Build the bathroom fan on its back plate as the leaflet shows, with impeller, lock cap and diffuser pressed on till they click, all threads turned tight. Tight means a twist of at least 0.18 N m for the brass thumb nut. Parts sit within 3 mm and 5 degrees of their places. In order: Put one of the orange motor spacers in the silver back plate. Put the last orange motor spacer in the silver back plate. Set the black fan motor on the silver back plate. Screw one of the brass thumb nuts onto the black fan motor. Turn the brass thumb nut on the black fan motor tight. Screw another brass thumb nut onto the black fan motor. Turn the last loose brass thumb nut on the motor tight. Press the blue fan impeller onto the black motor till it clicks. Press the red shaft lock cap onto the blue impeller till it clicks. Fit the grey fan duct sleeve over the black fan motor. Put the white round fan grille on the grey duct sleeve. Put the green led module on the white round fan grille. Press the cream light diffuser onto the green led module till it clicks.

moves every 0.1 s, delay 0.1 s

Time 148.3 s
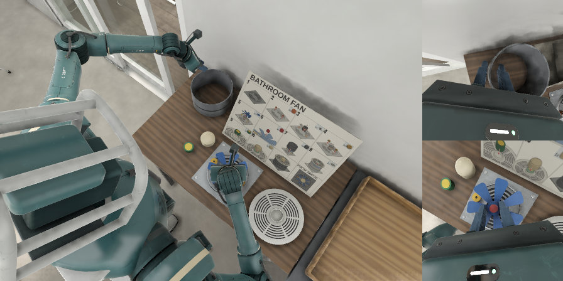C568 R504742326498587548600502501030e522723232 L484737429546586523544501410023e390667397

R501497499 L500504500
R500490499 L500511500
R505486495500502500500 L500517500
R514487487500506500500 L500520500
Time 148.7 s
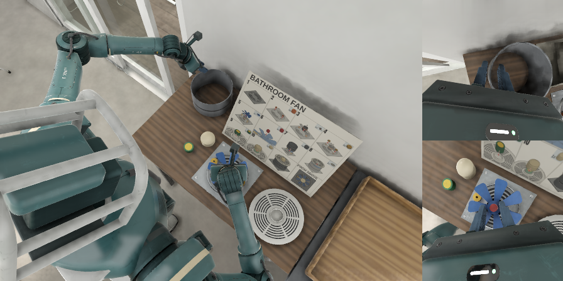C568 R505739325498587548600502500030e523722233 L484741429546586523544501410023e391668397

R524494477499510500537 L500519500
R531503469499513501500 L500515500
R534509466499515501500 L500510500500500500477
R534511466499516500500
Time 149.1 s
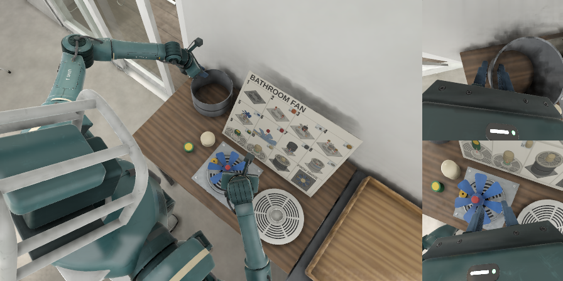C568 R518739314506588547598503482047e525718219 L484748429545586523544501410023e392671396

R533511467499516500500e494490465
R533510466498517500500e493489468
R534510466498517500500e495486469
R534511465499516500500e495484470
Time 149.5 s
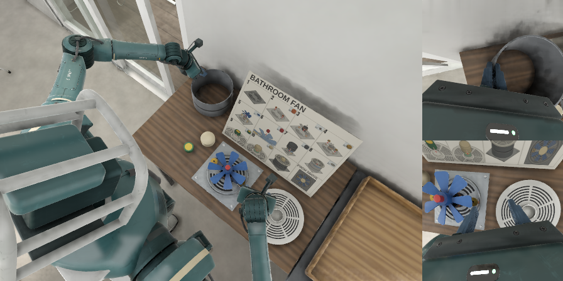C568 R533743300517589542591502458067e524712205 L484748429546586523543501410004e392671396

R533511466499515500500
R531511469499513500500
R523512477499510500500
R512514487499506500500
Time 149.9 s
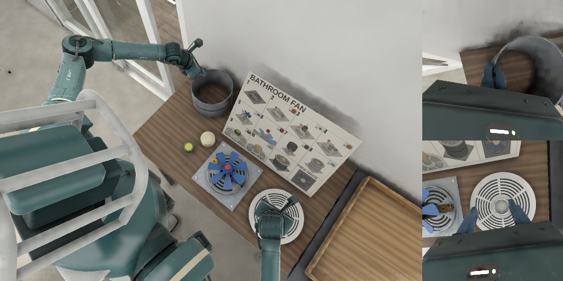C568 R547748288524590537581502441067e522706194 L484748429546586523543501410004e392671396

R504512495499503500500
hold
hold
hold
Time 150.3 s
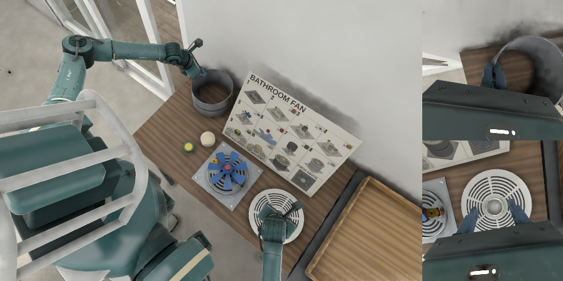C568 R548752287525590535579502439067e522707194 L484748429546586523543501410004e392671396

L500491500
L500481500500501500500
L500467497500504500500e493483502
L500456493500506500500
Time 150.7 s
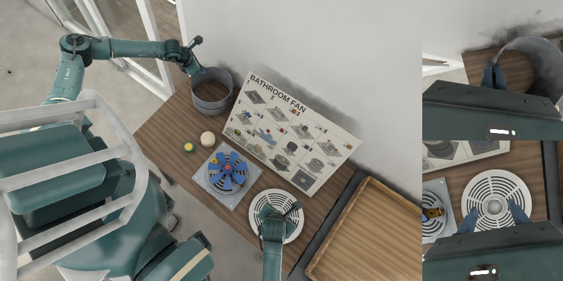C568 R548752287525590535579502439067e522707194 L484740429546586522541501409004e390667397

L499451485499508500500
L497453476499509499500
L495461465499510499500
L494471456499510500500
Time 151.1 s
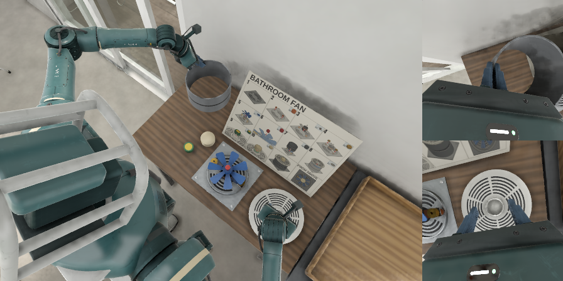C568 R548751287525590535579502439067e522707194 L483721419549586516529501404004e383661396

L494482449499511500500
L494492445500511500500
L497497444499511500500
L501499444499511500500e506498501
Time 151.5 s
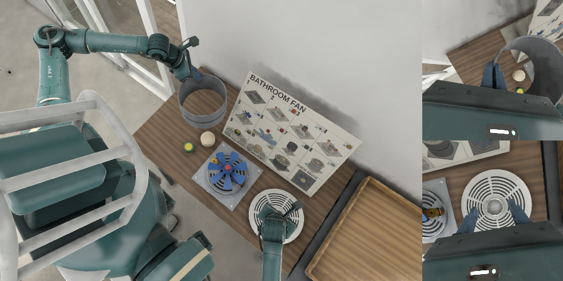C568 R548751287525590535579502439067e522707194 L482716396550586508513501401004e380660395

L508499445499512500500e515497503
L514499446499512500500e525498503
L520500448499511500500
L525499450499511500500
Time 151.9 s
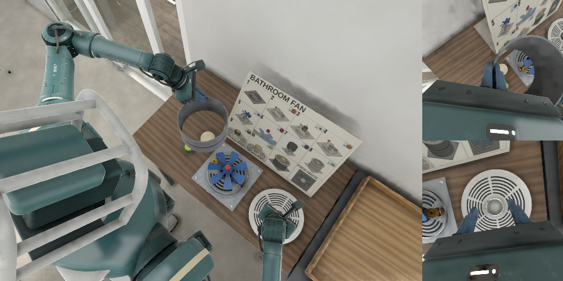C568 R548751287525590535579502439067e522707194 L489715373551586499496501400004e390659397

L529499453499511500500
L533498456499510500500
L534498458499509500500e550498493
L533499460499509500500e547498490
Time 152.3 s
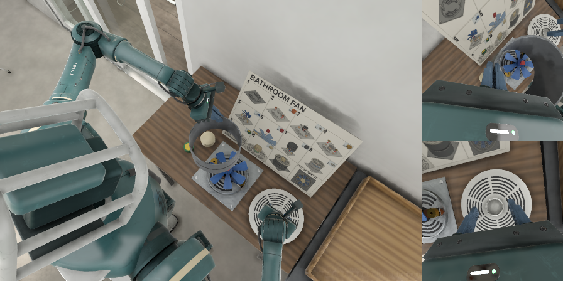C568 R548751287525590535579502439067e522707194 L504715354550586491481500402004e412660397

L526503468499507499500e536501490
L518508478499505499500
L509510490500503500500
L502508497
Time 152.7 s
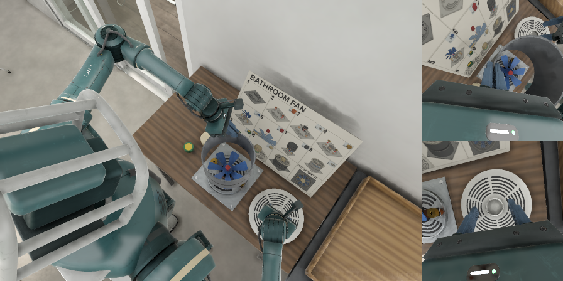C568 R548751287525590535579502439067e522707194 L513718345549586487473501404004e424661394

R500500500 L499505500
L499501500499500500500
hold
L500499500499500500500
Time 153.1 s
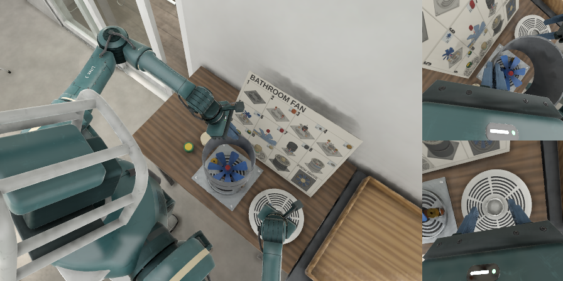C568 R548751287525590535579502439067e522707194 L513719345549586487473501404004e424662394

L500501500
L499506500498500500500
L499511500
L499515500
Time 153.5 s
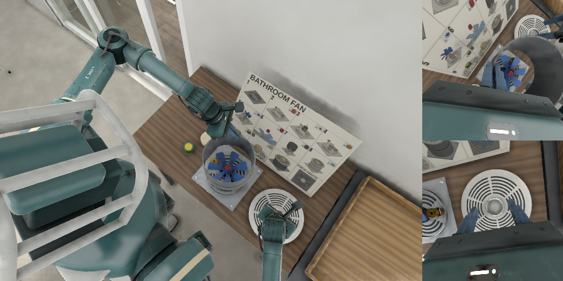C568 R548751287525590535579502439067e522707194 L513722345549586485473499404004e424663394

L500519499
L500526499
L500532500
L499533500
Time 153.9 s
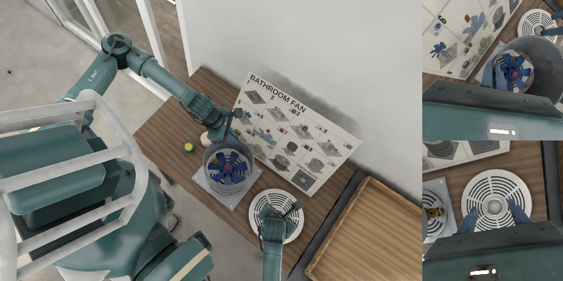C568 R548752287525590535579502439067e522707194 L513733345549586485473499404004e424670393

L499531500
L500523500
L500516499e502505498
L500511499
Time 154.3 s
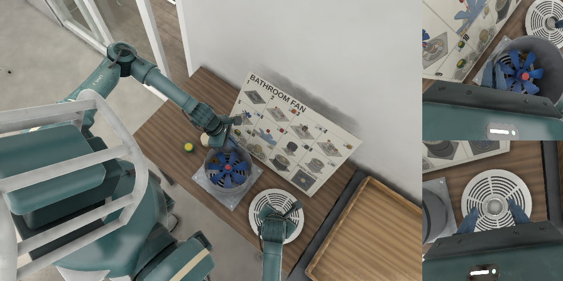C568 R548751287525590535579502439067e522707194 L513744344549586485472499404004e425676392

L499509500
hold
L500501500
L500500500
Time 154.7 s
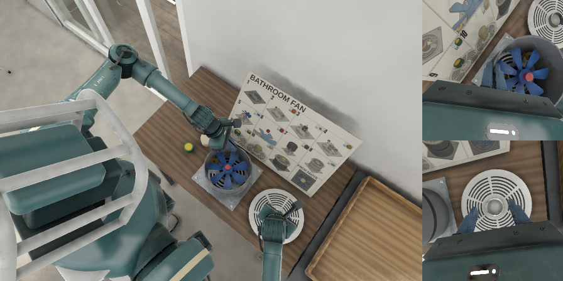C568 R548751287525590535579502439067e521707194 L513747344549586485472499404004e425677391

L500500500499500500500
hold
hold
L500500500500500500512
hold
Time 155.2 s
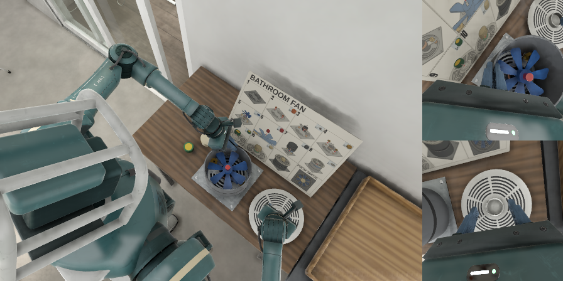C568 R548752287525590535579502439067e521707194 L513747344549586485472499404005e425677391

hold
hold
R500501500 L500499500
R501506500501500500500 L500492500
R501511500 L498482500500499500540
